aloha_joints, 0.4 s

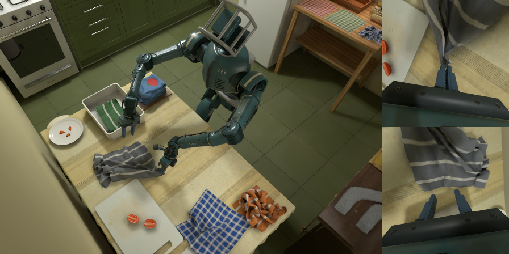R joints 79 26 -82 72 70 -69 -41, 633 -117 873, 36 14 -92, 93 -6 36, 44. L joints 96 28 -123 83 74 -47 -4, 602 163 812, 43 -1 -90, -86 -32 -40, 3. Torso joints 348. Base. Camera 924 774 2180, -37 -44 -82, -77 64 1
[1.681, 0.482, -2.154, 1.449, 1.292, -0.813, -0.078, 0.02, 1.377, 0.451, -1.437, 1.254, 1.219, -1.197, -0.708, 0.40, 0.348, 0.000, 0.000, 0.000]

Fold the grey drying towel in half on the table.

[1.680, 0.599, -2.113, 1.452, 1.357, -0.796, -0.311, 0.03, 1.332, 0.384, -1.372, 1.144, 1.393, -1.251, -0.775, 0.40, 0.348, 0.000, 0.000, 0.000]
